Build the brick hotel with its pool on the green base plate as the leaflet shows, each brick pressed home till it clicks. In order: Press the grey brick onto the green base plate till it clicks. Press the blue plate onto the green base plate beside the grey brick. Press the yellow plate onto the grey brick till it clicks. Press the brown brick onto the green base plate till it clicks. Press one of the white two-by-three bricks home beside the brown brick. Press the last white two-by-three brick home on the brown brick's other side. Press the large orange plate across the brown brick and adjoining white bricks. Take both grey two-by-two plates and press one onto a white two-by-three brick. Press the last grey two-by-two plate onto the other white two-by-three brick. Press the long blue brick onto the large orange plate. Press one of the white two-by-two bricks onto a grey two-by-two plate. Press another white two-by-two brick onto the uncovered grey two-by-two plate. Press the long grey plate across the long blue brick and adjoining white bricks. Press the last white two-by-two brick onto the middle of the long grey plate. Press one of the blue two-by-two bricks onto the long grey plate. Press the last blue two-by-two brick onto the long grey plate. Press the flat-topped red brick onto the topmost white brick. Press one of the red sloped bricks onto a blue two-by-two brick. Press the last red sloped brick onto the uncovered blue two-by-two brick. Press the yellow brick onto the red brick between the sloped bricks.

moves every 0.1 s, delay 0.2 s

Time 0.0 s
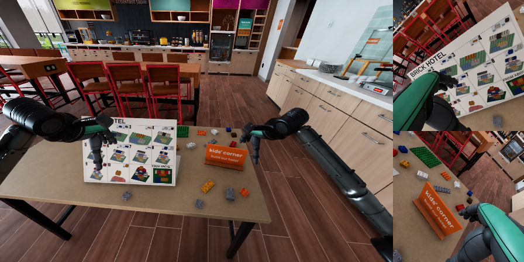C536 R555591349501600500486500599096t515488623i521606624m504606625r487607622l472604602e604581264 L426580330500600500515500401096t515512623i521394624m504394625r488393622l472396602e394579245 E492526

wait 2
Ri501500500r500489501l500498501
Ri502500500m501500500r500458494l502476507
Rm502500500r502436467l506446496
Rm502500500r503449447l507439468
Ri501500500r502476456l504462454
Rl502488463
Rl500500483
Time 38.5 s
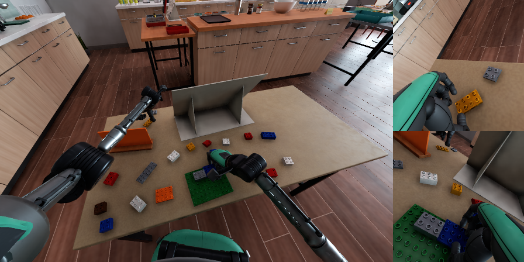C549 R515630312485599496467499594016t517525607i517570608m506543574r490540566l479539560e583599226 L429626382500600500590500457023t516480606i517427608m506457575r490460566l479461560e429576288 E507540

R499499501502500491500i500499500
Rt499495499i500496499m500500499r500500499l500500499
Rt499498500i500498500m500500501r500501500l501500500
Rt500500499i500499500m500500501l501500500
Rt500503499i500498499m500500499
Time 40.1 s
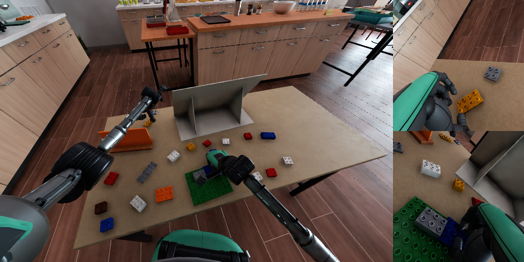C549 R515633313500600500466500594005t517532604i518562606m506543574r490540566l479539559e580600229 L429626383500600500590500457023t516480606i517427608m506457575r490460566l479461560e429576289 E507540

R502524497t501503501i500497501m500500497r500500497l500500497
R501521497t501503502r500500498l501500498
R501509496498500500500t499499503i499501504
R500495496499500501500t499495504i499506505m500500502r500500501l500500501
R500482497t498491503i498509505r500500502l500500502
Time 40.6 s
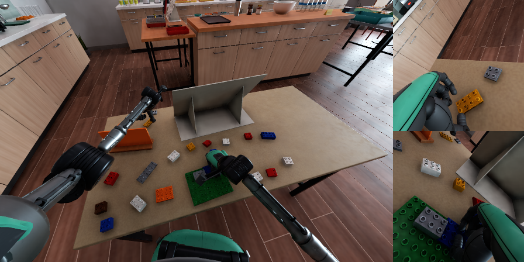C549 R515634314501600500466500594001t519536602i519560602m506544572r490540564l479539557e580600229 L429626383500600500590500457023t516480606i517427608m506457575r490460566l479461560e430576289 E507540

R500470499t499491503i499509503
R500469500501500500500t499493502i499505501m500500501
R500475500t500496501
R500486500t500498500
hold
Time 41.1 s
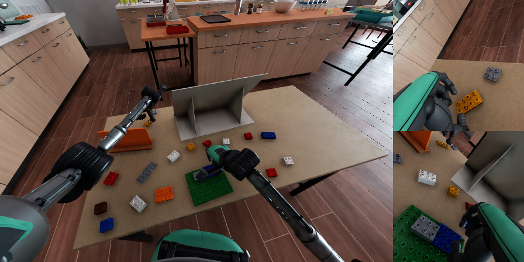C549 R515622312500600501466499594016t517526607i517570608m506543574r490540566l479539559e580600230 L429626383500600500590500457023t516480606i517427608m506457575r490460566l479461560e429576288 E507540

hold
L500500499
hold
L499501500t500502500i500498500
L498508503
L497516505
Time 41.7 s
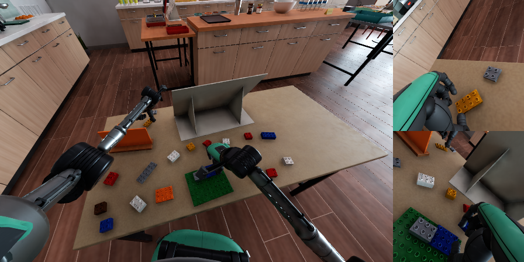C549 R515620312500600500466500594017t517524607i517570608m506543574r490540566l479539559e580600232 L429626382500600500590500457023t516480606i517427608m506457575r490460566l479461560e429576288 E507540

L498519504
L499518502
L500514500
L500509499
L500504500
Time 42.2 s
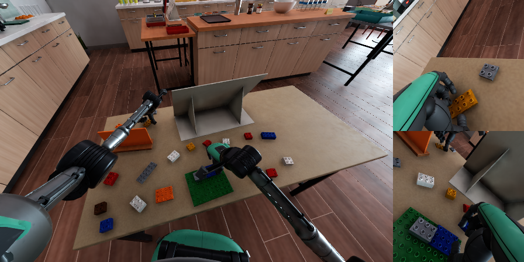C549 R515620312500600500466500594017t517524607i517570608m506543574r490540566l479539559e580600232 L428633384500600500590500457026t516482606i517425608m506457575r490460566l479461560e432575289 E507540

L500502500
hold
hold
L500499499i500501500
L500498499t500497500i500503500m500500498r500500499l500500499
Lt500495499i500506499m500500497r500500497l501500497
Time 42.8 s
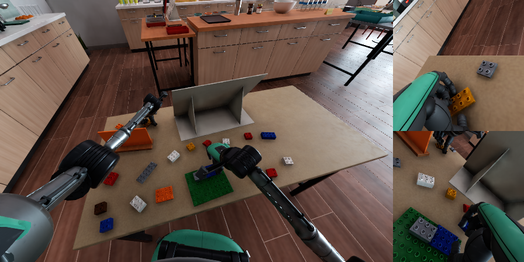C549 R515620312500600500466500594017t517524607i517570608m506543574r490540566l479539559e580600232 L428636384500600500590500457026t516482606i517425607m506457575r490460566l479461560e433576290 E507540

L500500500500500499500i500504499m500500497
L500501500t500500501i500501500m500500501r500500501l500500501
L500501500t501496501i500504501
Lt501493501
L500500500t501496500
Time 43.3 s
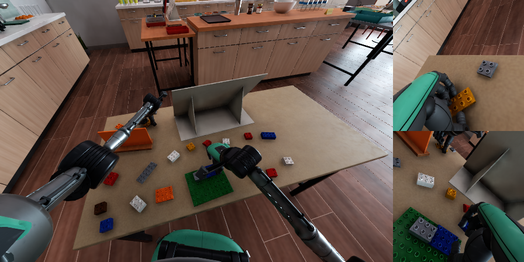C549 R515620312500600500466500594017t517524607i517570608m506543574r490540566l479539559e580600232 L428636384500600500590500457019t516478606i517429607m506457572r490460564l479461557e433576289 E507540

Lt500502499i500501500
Lt500500499i501503499r500500499l501500499
L500501500t500497498i501505498m500500497r500500497l501500497
Lt500494498i501505498
Lm500500497r500500497
Lt501494498i501506498m500500497r500500497l501500498
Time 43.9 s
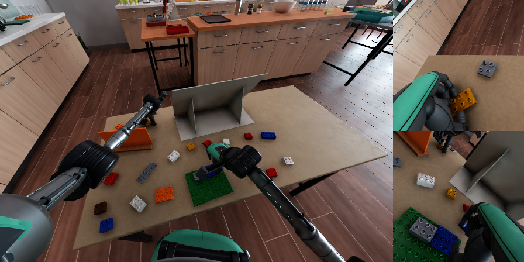C549 R515620312500600500466500594017t517524607i517570608m506543574r490540566l479539559e580600232 L428636384500600500590500457016t517476606i518433607m506457573r490460565l479461558e433576289 E507540

Lm500500497l501499498
Rt500498504i500503506m500500505 Lm500500497r500500497l500500498
Rt500489513i501514515m499505522 Lm500500497r500500497l500500498
Rt500476517i504527516m498527543
Rt499471512i506530509m499552544 Lm500500497r500499498l500499498
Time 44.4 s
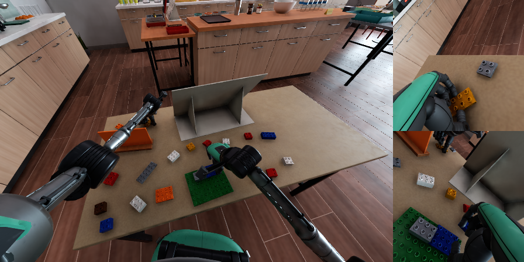C549 R515620312500600500466500594018t517524607i517571609m506543575r490540566l479539559e580600232 L428636384500600500590500457015t517475606i518432607m506457568r490460561l479460555e433576290 E507540

Rt500474504i505518503m499555528
Rt498486500i504506500m502535508
Rt498494499i502503499m502517500 Lm500499498r499499498l500499499
hold
Rt499506501i500496501m501498500 L500500500
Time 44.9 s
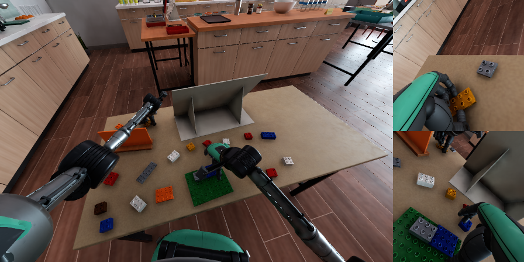C549 R515620312500600500466500594096t517490624i523603625m505599626r490540566l479539559e580600232 L428636384501600500590500457015t517475606i518432607m506457564r490459558l479460552e433576290 E507540

Rt500511501i500489501m500490500 L500495500m500499500r500498499l500499499
Rt500512501i500485501m500488500 L500487500
Rt500512500i500489500m500488500 L500476500
Rt500512500i500489500m500488500 L500466500
Rt500512500i500489500m500488500 L499455500
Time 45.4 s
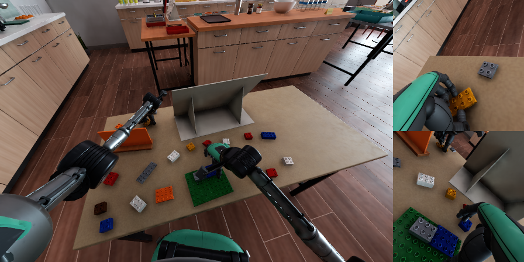C549 R515620312500600500466500594082t515498624i524594626m506596625r490540566l479539559e580600231 L428634384500600500590500457016t518475606i518432607m506455563r490457556l478458551e432576289 E507540

Rt500513500i500489500m500488500 L500448500e488489505
Rt500501500i500501500m500499500 L503446497500501500500
Rt500505499i500499499m500498499r500500499l500500499 L507448492500503500500
Rt500501500i500495500m500496500r500500501l500500501 L514454482500506500500
Rt500504500i500495500m500495500 L521461473500509500500
